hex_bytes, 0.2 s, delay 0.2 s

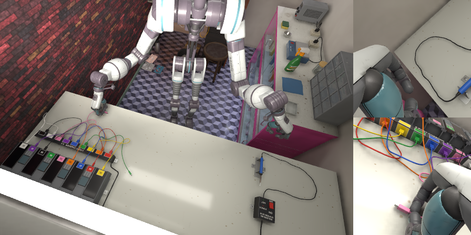R -479 1103 672, 9 100 -5, -45 0 -89, 0, tips 24 49 133, 28 66 136, 9 54 81. L 611 902 426, 1 100 0, -84 1 54, 3, tips 24 -41 133, 27 -75 135, 9 -55 93. Base. Camera 1102, 4 86 50, 100 -5 0

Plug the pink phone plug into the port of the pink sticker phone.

8067F37A4800800800FFF8088008037FA80280D80080D7F4800800800800800800FA4800800800800800800800800800800800800
